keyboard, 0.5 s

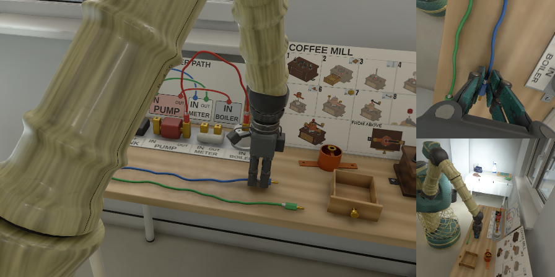R 135 590 714, 0 100 0, 17 0 99, 15. Camera 619, 1 55 83, 100 -1 0

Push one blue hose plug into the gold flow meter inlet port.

> a30 r38 w23 i15 e13 j10 x15
